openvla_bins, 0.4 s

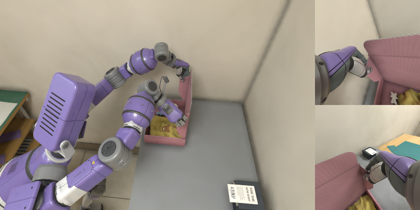R 116 57 977, 48 33 82, 50 66 -56, 1, tips 17 41 123, 21 60 126, 3 55 124, -12 51 120. L 135 -138 1149, 11 74 67, -83 43 -35, 0, tips 22 -46 122, 18 -65 126, 5 -52 120, -12 -57 121. Base. Camera 1002, 1 -67 -74

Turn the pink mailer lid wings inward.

125 130 126 121 120 113 53 126 117 129 128 138 127 129 140 129 128 139 129 127 126 127 136 126 118 62 124 142 130 129 121 127 128 112 132 128 119 128 128 128 128
